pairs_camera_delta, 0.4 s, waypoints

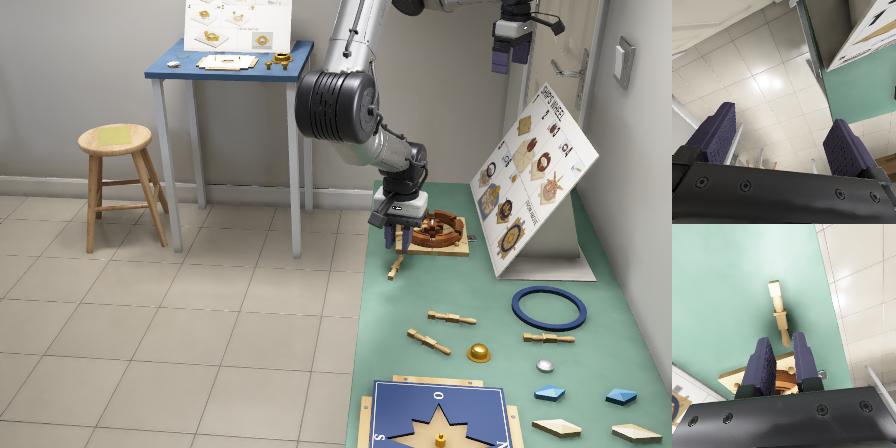R 123 33 1404, 0 87 49, -95 -16 28, 22. L 414 -383 1697, 0 88 48, -62 38 -69, 94. Base. Camera 770, 0 -87 -49

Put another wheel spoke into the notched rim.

R: position x=+7 y=+22 z=+35 rotation rx=-0.1 ry=+0.5 rz=+0.3 grip=+6 | L: position x=+0 y=+0 z=+0
